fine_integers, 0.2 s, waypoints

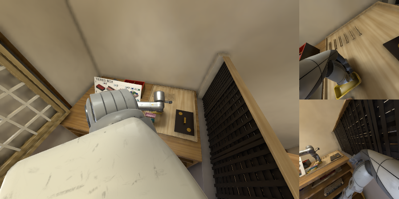R 138 -165 125, 0 85 -52, 99 8 14, 104, tips 9 -10 133, 25 112 135, 6 113 135, -11 113 131. L 393 510 32, -12 -21 -97, -49 -84 24, 0, tips 17 -42 135, 24 -58 134, 6 -56 133, -11 -44 71. Base. Head 64 48. Camera 84 73 764, 29 60 -75, 90 -43 0
13773,-16457,12485,-14884,-17528,-9857,10370,876,-1001,13306,2486,11227,13491,648,11270,13534,-1136,11311,13134,39276,50987,3173,28006,-7603,-903,0,1716,-4244,13461,2430,-5795,13400,576,-5642,13266,-1059,-4365,7138,0,0,0,11217,8440

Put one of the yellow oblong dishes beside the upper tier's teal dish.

13796,-16476,12473,-14811,-17497,-9785,10370,877,-993,13308,2491,11221,13493,655,11266,13535,-1140,11305,13136,39276,50987,5173,27953,-7716,-979,0,2014,-5531,12963,2384,-5416,13220,583,-4941,12865,-1059,-4371,7100,-24,9,1,11153,8425
